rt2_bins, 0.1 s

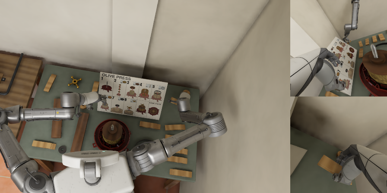R 450 -671 67, -1 0 -100, 74 -68 -1, 30, tips 15 26 134, 26 72 136, 7 73 135, -11 44 70. L 492 -121 259, -1 -19 -98, -21 96 -18, 60, tips 13 -14 134, 25 -91 136, 7 -90 136, -11 -44 72. Base. Camera -152 -20 1769, 37 -23 -90, -31 -94 11

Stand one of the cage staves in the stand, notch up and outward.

0 120 130 145 132 137 112 220 128 130 127 128 127 127 128 127 128 128 128 127 115 117 135 122 124 124 144 128 129 128 128 128 128 128 128 128 128 128 128 128 128 128
